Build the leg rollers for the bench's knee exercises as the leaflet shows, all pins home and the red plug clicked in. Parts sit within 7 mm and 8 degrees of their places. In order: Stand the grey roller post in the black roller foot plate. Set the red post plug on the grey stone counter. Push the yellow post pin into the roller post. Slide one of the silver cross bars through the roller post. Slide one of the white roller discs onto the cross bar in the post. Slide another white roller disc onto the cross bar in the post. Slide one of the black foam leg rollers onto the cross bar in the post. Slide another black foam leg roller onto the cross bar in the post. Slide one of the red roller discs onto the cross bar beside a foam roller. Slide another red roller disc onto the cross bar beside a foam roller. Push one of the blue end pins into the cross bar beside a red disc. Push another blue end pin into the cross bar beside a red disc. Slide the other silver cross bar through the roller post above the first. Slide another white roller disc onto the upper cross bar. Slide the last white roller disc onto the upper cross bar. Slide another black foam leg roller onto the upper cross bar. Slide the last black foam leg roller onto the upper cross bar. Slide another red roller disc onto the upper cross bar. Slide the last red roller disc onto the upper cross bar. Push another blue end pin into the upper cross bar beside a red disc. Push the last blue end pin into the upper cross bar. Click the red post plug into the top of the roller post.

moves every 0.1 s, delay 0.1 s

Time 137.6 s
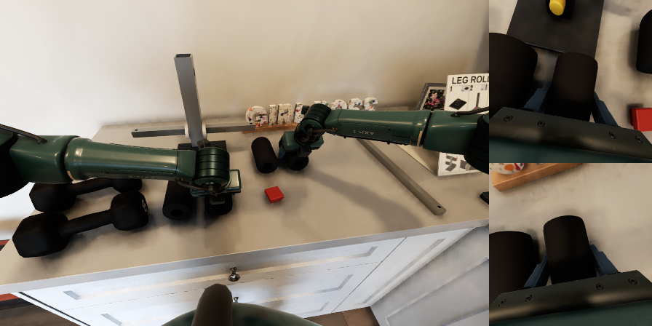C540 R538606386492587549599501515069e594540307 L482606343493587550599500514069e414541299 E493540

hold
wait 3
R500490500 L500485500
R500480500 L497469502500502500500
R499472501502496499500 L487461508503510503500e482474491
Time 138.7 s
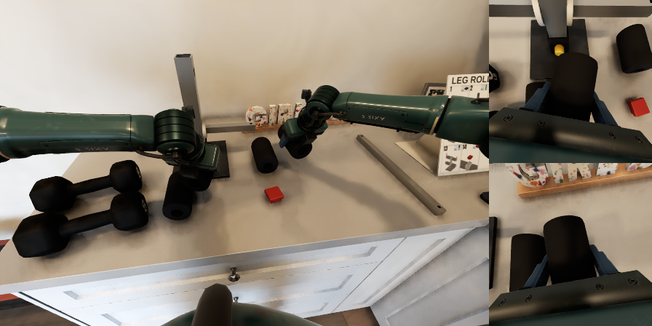C540 R537594387487585552595495531069e596535306 L470586350503583556598510481069e402530292 E493540

R494492506508474494500e506501496 L452473522508532510500
R494493506508473494500e505502497 L448476521507530509500
R493493506508473494500e504501497 L445480519506528509500
R493493506508474494500 L445484517506525508500
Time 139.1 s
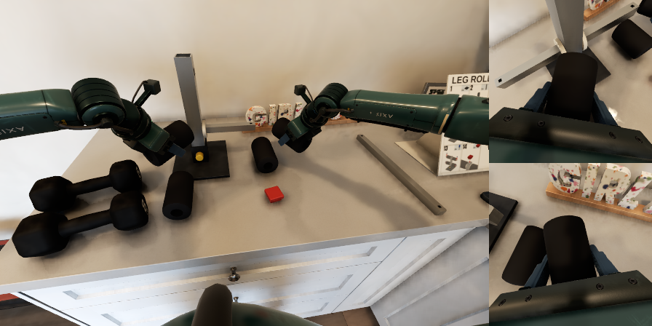C540 R534590390474580554576482563069e598535305 L449575359519578560578526442069e385527277 E493540

R494493506508473494500 L443486516506524508500
R494493505508473494500 L442488515506522507500
R494493505508473494500 L442490515505521507500
R493494504508473494500 L442492515505520507500
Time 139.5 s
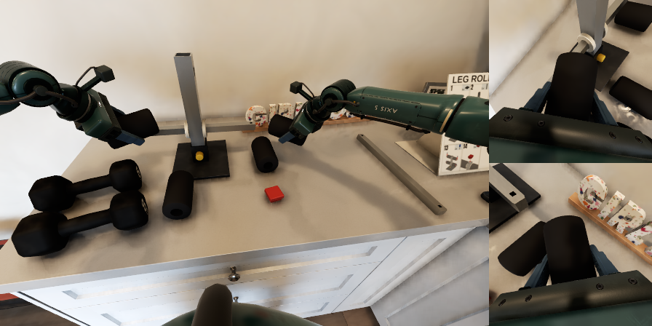C540 R531586392458576550541466585069e599537305 L421568366532576557548539422069e376531265 E493540

R493494504508474494500 L444495517505520507500
R494495503507476494500 L449503519505519507500
R495495503507478495500 L455511522504518506500
R493496502506481495500 L468521523503513505500
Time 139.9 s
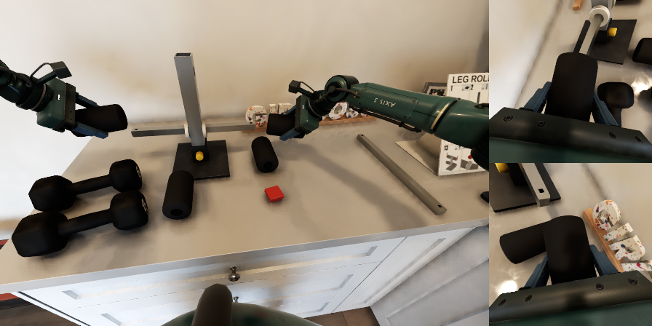C540 R529584394449575543510456589069e597540306 L402569373540575553525547415069e377535268 E493540

R491496502505484496500 L485528523503509504500
R488497500503488497500 L500526518502505503500
R487498499502494499500 L510516513
R490499499501498499500 L510506506
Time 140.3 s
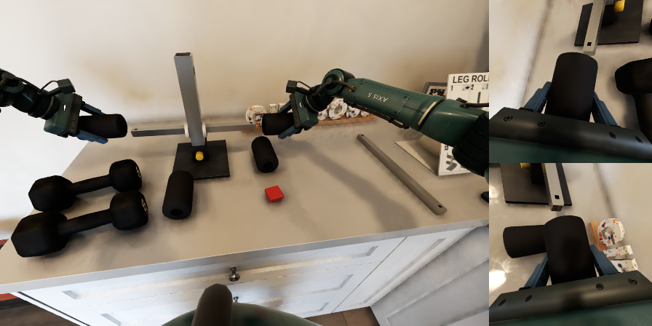C541 R525583394444575536489451586069e593541308 L397579381543575550513550414069e385540279 E493540

L505502502
R499499500
L500500500500501500500
hold
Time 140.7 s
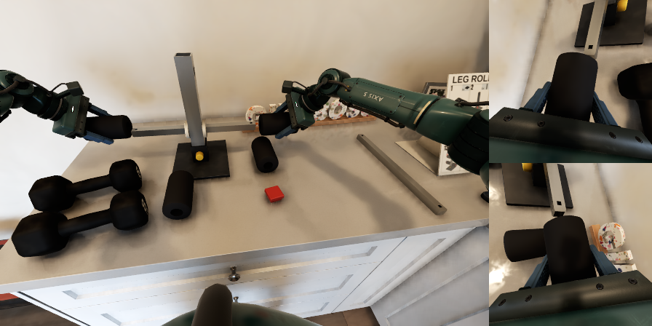C540 R523583394445575536489450586069e591541309 L399580383543575550512550414069e387541280 E493540

hold
hold
R499500499 L502500500
R497499498 L504500501
R496499497 L505500502500501501500
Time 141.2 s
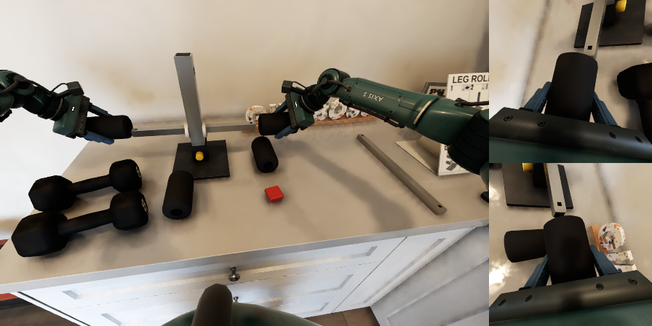C540 R523583394445575536488450586069e591541309 L400580383543575550512550414069e387541281 E493540

R496498496500500501500 L506500502
R496499496 L506499501
R496499497 L505499501500501500500
R495499498500501500500 L502500501
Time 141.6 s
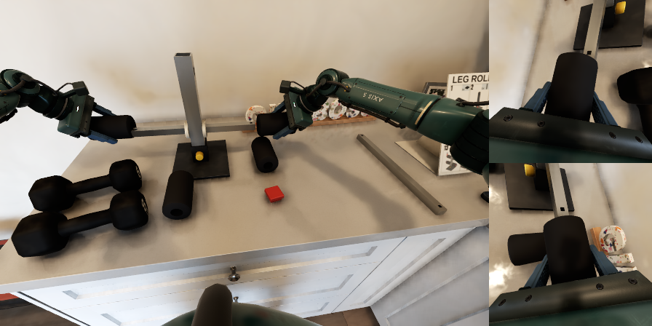C540 R521582392444575536489450586069e592541309 L402580383543576549510550414069e387541281 E493540

R494499499
R494500499 L501500500
R494500499
R494500499
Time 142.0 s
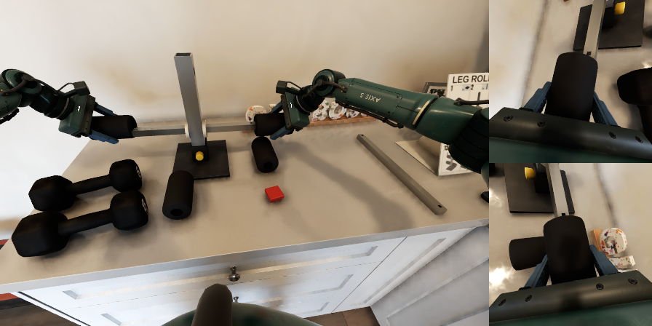C540 R518582392444575537490450586069e591540309 L403580383544576549510550414069e388541282 E493540

R495499500
R497499500
hold
hold
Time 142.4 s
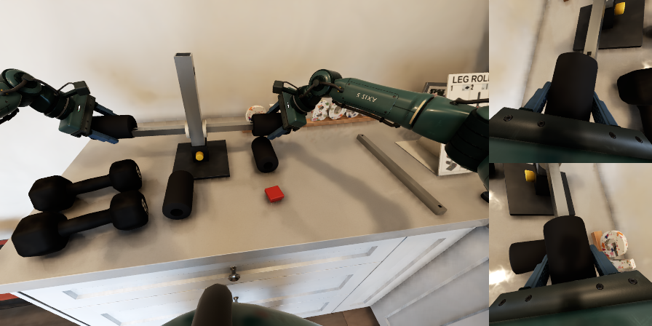C540 R517582392444575537490450586069e590540310 L403580383544576549510550414069e388541282 E493540

R493500499 L500500500
R485500498 L500500500500499500500
R475499497 L500501499
R470499497500499500500e483493507
R463499496e478494509 L500501499500499500500
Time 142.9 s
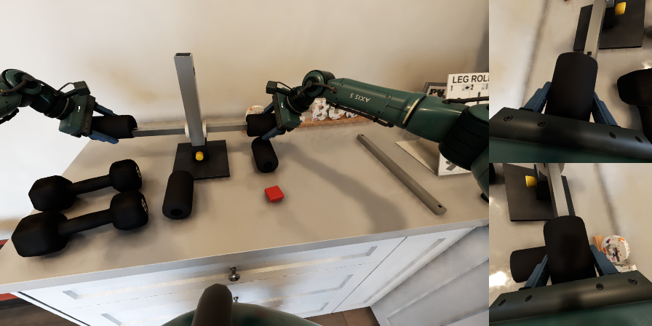C540 R511582391444575537490450586069e587540311 L403580383543576549510550414069e388541281 E493540

R458499495e475496509 L500500498
R455500494e472498509
R458499494e473496507
R467499495501500500500
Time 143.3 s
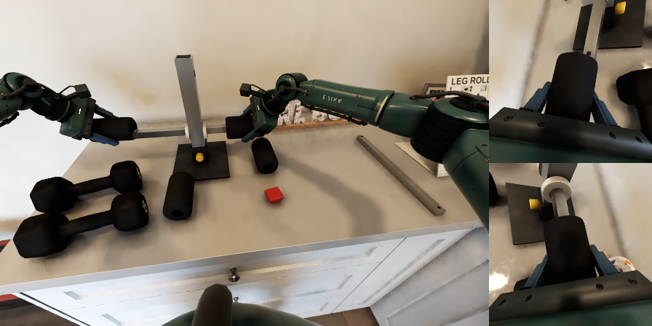C540 R491583388444575536489450586069e574539316 L402581383543576550511550414069e387541281 E493540

R476499497
R484499498 L500499500
R489499498
R494499499
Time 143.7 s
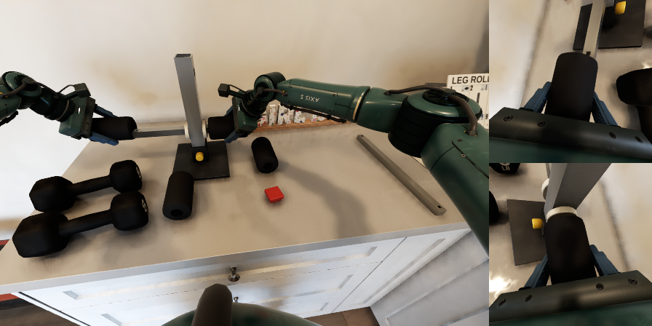C540 R482582387444575536489450586069e569538316 L402581383543576550511550414069e387541281 E493540

R497499499500500500515
hold
hold
hold
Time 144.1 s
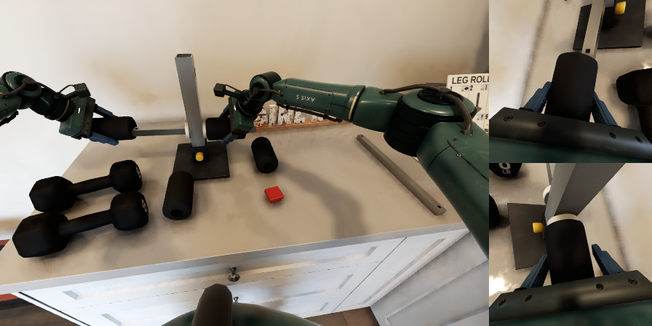C540 R480582387444575537489450586083e567537317 L402581383543576550511550414069e387541281 E493540

R503501501
R516501502 L497500499
R532500504 L495501497
R547500507 L496502495
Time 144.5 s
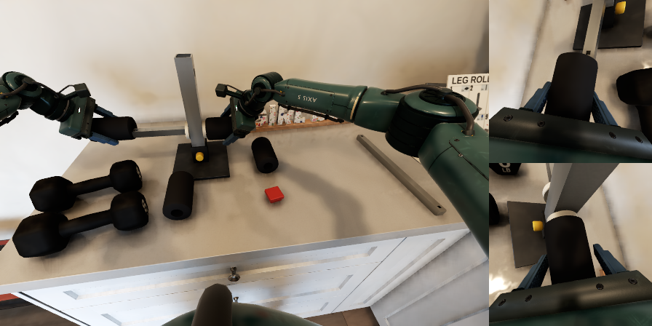C540 R483582387444575537489450586084e569538316 L402581383543576550511550414069e387541281 E493540

R555500509 L498503494
R552495516 L499504493
R540490523499499500500 L500504493
R521487526 L499504493
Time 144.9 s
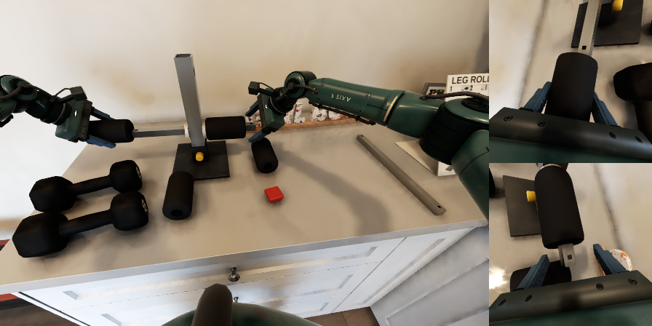C540 R504581392444574537489449586084e582539313 L401582380543576550511550414069e384542278 E493540

R504487523 L499504494
R497491515 L499502496
hold
L501499500
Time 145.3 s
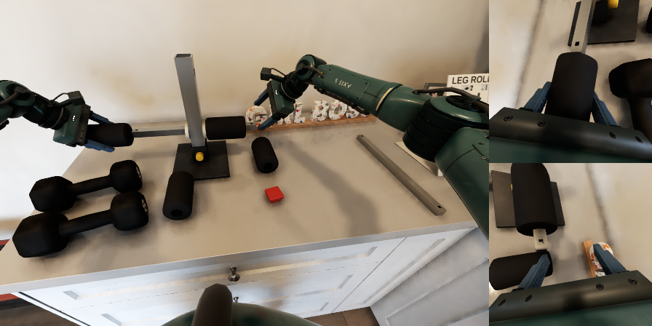C540 R509577401444575535488450586084e575539315 L401584378543576550511550414069e382542275 E493540

hold
hold
R500500500
R499500500 L501499501
R498501499500501500500 L503498502500500501500
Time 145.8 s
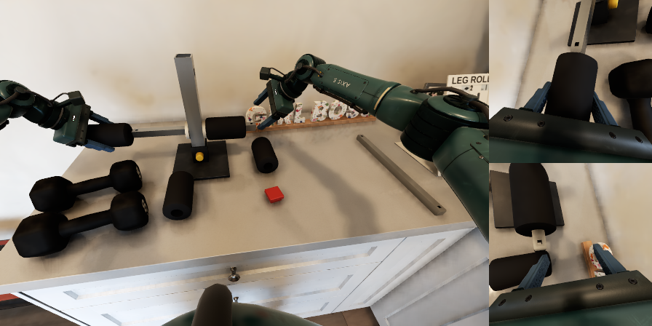C540 R509577401444575536488450586084e575539315 L401584378543576550511550414069e382542275 E493540

R496501499 L504497502
R496501499500501500500 L505498502500501501500
L504499502
L504500501
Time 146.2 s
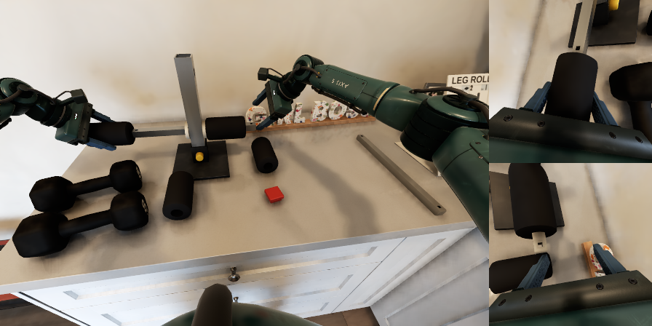C540 R507577401444575536489450586084e575539315 L402583379542576549510550414069e383542276 E493540

L504500500
L505500500
L505500501
L505500501
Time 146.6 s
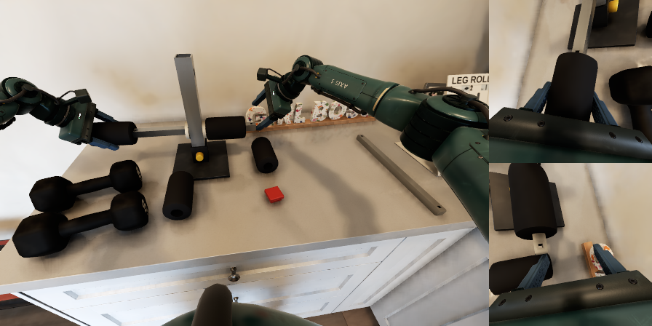C540 R507577401445575537490450586084e575539315 L404583379542576549510550414069e383542277 E493540

L504500501
L504499500
hold
hold
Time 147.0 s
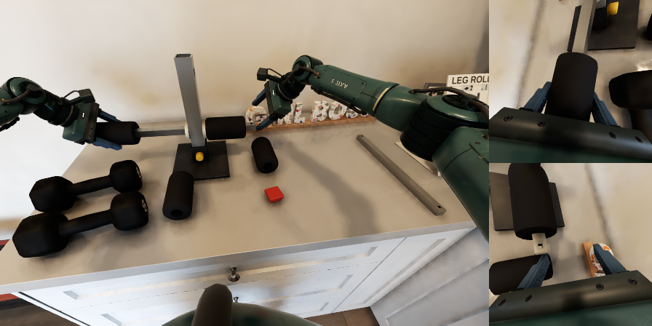C540 R507577401444575537490450586084e575539315 L406583379542576549510550414069e383542277 E493540

hold
L507501501e500497501
L515502501500499499500e500497502
R500499501 L524501502e503497503
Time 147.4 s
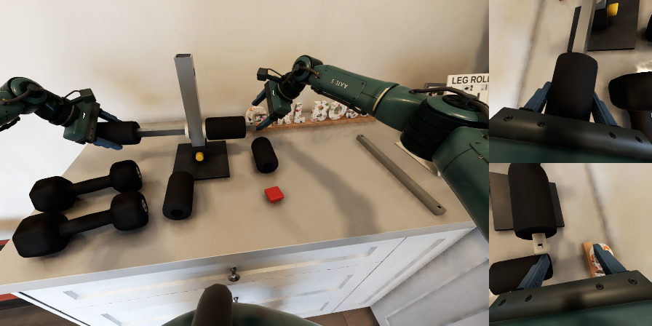C540 R507577401444575537490450586084e575539315 L407583380542576549510550414069e384541277 E493540

L530501503
R499499501501499500500 L538501505
R498499500 L544501506
L546501507500499500500
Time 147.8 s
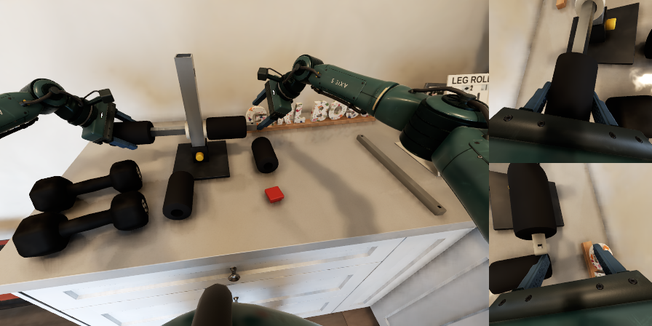C540 R507577401445575537489450586084e574539315 L419583381543576550511550414069e385540279 E493540

L544501507
L534500506
L525501504
L515500503
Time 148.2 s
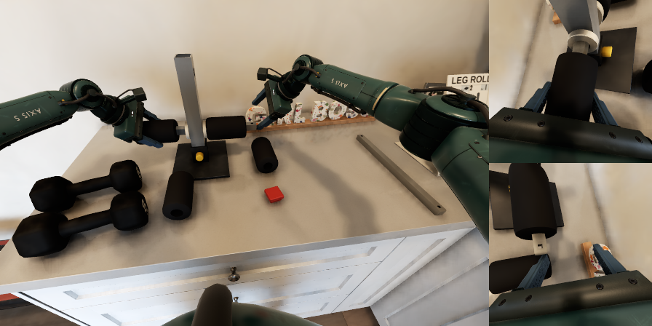C540 R507577401444575537489449585084e574539316 L437583383542576550511550414069e390539284 E493540

L511500502
L506500502
hold
hold
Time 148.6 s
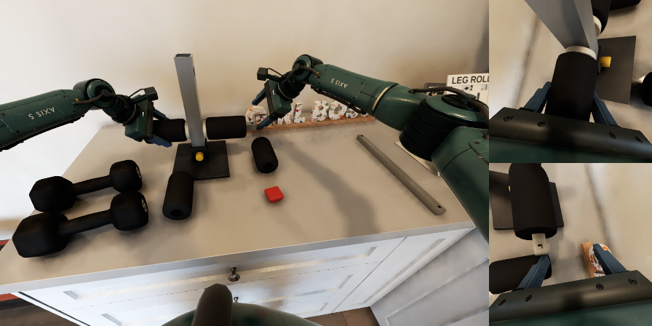C540 R507577401444575537489449585084e574539315 L442583384542576550511550414069e392539286 E493540

L500500501
hold
hold
L500501501500499500515
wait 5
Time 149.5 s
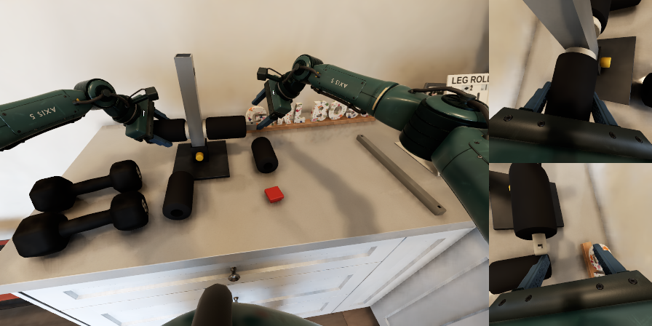C540 R507577401444575537488449585084e574539315 L442583384542576550511550414071e393539286 E493540

hold
L500500499500500500500
R509500500498501501478 L497495496
R524501499496503501500 L492486491
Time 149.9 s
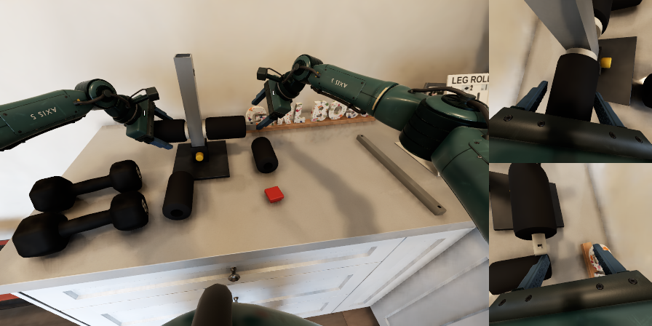C540 R507577401444574537489450586084e574539315 L442583384542576550512550414084e393539286 E493540

R541502493493508502500 L488478486
R551503483490513504500 L488476484
R558505477487516505500e551496478 L496478481497496496478e487485485
R560506474486518505500 L512482477492490490500e490486488
